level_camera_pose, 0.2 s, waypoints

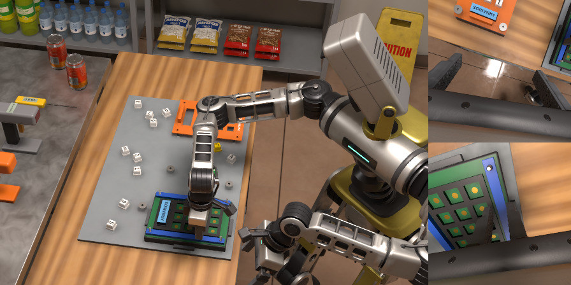R 6 1400 1068, 0 100 0, -16 0 -99, 22. L 117 1238 838, -43 90 1, 3 0 100, 110. Base. Camera 1472, 2 70 71, 100 -3 0
R502850517500600500484500401022 L529809459457590501503500600110 B500500500

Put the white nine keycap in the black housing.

R494846521502600499460500408022
